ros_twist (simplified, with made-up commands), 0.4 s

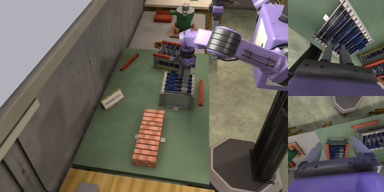R 320 -240 292, 0 0 -100, 0 100 0, 94. L 445 48 153, 1 0 -100, 59 -81 1, 27. Base. Camera 406 1103 944, 17 -73 -66, -98 -21 -2

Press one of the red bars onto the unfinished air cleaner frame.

right_twist: {linear: {x: 0.000, y: 0.000, z: 0.000}, angular: {x: 0.00, y: 0.00, z: 0.00}}
right_gripper: {position: 0.094}
left_twist: {linear: {x: -0.159, y: -0.101, z: -0.052}, angular: {x: 0.00, y: -0.01, z: 1.70}}
left_gripper: {position: 0.027}
cmd_vel: {linear: {x: 0.000, y: 0.000}, angular: {z: 0.000}}
